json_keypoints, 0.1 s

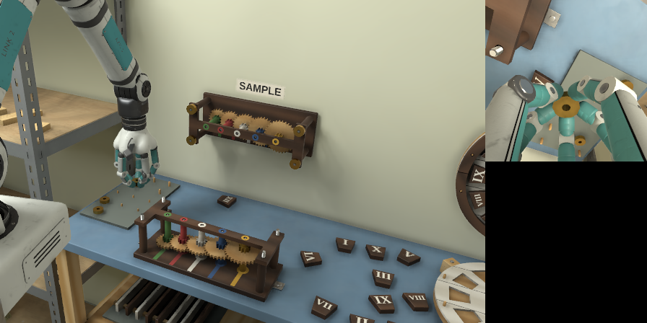R 543 -81 142, 0 0 -100, 67 74 0, 22, tips 0 -19 146, 17 -6 146, 11 15 146, -11 16 146, -17 -5 146. Base. Camera -422 -463 688, 90 10 -43, 14 -99 6
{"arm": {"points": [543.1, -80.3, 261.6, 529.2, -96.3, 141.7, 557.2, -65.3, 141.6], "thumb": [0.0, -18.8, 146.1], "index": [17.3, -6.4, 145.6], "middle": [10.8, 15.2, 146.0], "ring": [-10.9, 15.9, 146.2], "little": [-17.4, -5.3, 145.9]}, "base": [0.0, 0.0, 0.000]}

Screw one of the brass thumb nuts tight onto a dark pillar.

{"arm": {"points": [516.6, -125.6, 269.9, 509.2, -137.4, 149.9, 524.1, -114.9, 149.9], "thumb": [0.0, -2.2, 136.0], "index": [-4.8, 1.8, 130.7], "middle": [-3.4, -4.3, 130.6], "ring": [1.8, -5.7, 131.1], "little": [4.7, 1.3, 131.0]}, "base": [0.0, 0.2, 0.000]}
